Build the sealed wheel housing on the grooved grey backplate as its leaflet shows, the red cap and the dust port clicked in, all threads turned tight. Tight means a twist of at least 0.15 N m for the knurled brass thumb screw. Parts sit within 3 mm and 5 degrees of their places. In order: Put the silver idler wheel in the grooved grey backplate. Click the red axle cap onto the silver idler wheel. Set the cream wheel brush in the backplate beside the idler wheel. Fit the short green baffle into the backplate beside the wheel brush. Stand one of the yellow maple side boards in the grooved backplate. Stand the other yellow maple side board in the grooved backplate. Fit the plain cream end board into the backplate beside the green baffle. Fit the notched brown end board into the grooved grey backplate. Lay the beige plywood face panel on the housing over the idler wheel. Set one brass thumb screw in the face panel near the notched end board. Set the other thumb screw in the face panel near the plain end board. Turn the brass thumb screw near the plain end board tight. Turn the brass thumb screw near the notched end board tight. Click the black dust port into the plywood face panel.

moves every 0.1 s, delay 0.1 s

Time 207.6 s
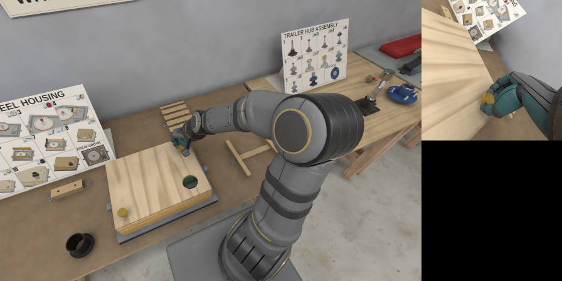C551 R478645359501600500419501558022t514523604i518558605m503556605e538549297

R501498502500430501500t499495500i500504500m501504500
R502499502500428501500i500502500
R502501501500428500500
R501501501500428500500i500499500
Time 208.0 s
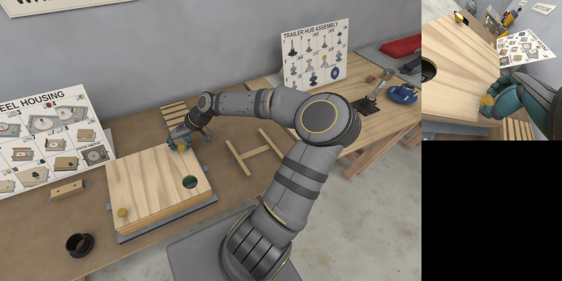C551 R478644360500600500401500489030t513518604i518561605m504560605e555564313

R501501500500428500500
R501501500500428500500
R501501499499428499500
R500500500500428499500
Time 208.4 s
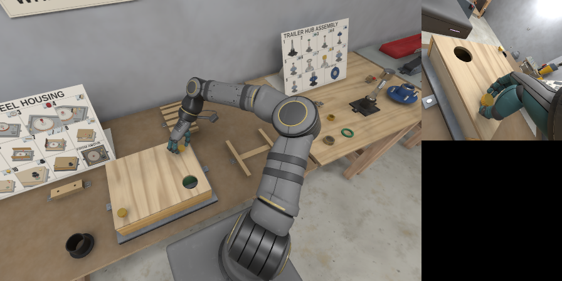C551 R478645360499600501436500423030t513518604i518560605m504561605e550579328

R500499500500428499500
R500499500500428499500
R500499499500431499500
R500498499500449499500
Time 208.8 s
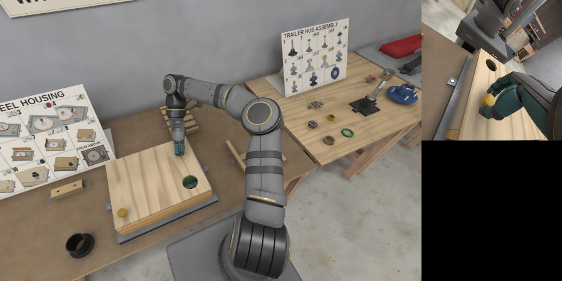C551 R478645360499600500508500400030t513518604i518560605m504561605e535586336

R499498499500470499500
R500498500
hold
R500499500500499500500
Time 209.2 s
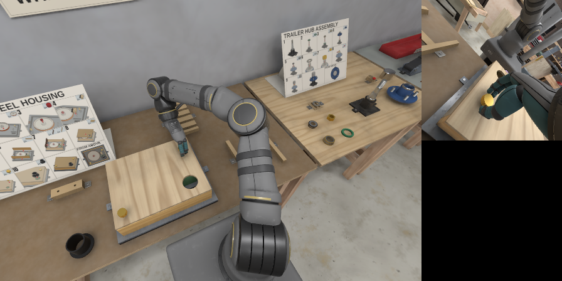C551 R478645360500600500542500409030t513518604i518560605m504561605e527587337

hold
Rt500502500i500497500m500497500
R501500500500501500500t500504500i500495500m500495500
R501500500500502500500i500495500m500495500
R501500500500504500500t500504500i500495500m500495500
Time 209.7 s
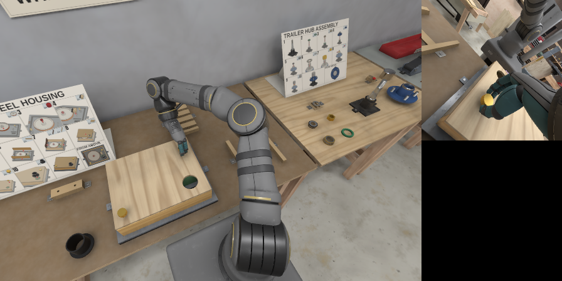C551 R478645360500600500542500409024t513520604i518557605m504557605e527587337

R500500500500506500500t500501500i500499500m500499500
R500499500500512500500t501510498i500494498m500498499
R501500500500520500500t502520494i499488496m500495498
R501500500500535500500t503525491i499485494m500493497e522500499
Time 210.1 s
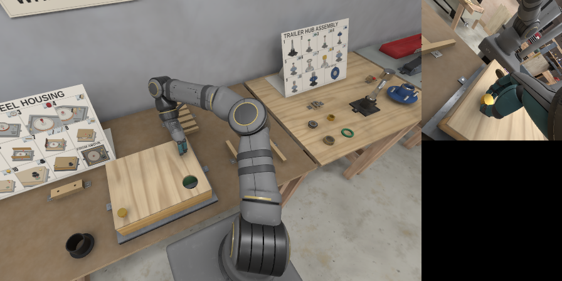C551 R478645360500600500535500406020t513522604i518554605m504554605e527587337

R501499500500550500500
R500499500500562500500t504525491i500483494m500492497
R500499500500567500500
R500499500500569501500
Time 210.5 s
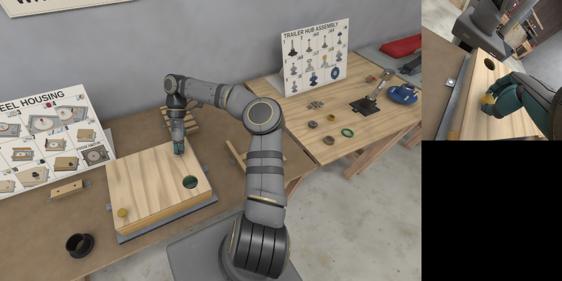C551 R478645360500600501485501401017t511524604i519553605m503553604e535586336

R501499500500570501500
R501499500500570501500
R501499500499570501500
R501499500499570501500
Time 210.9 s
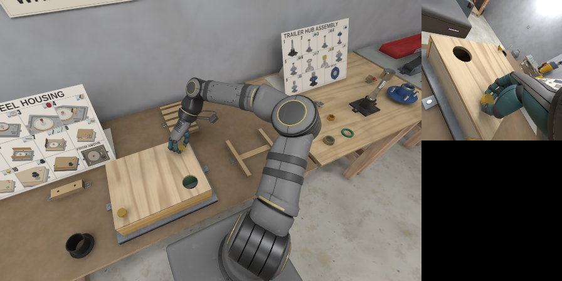C551 R478645360500600501422501437016t511524604i520552605m503553605e550578328

R501500500500570501500t506522491i497485494
R501500500500570500500t507521492i497486494m500493497
R501500500500570500500t507520493i497486495
R501500500500570500500t506521493
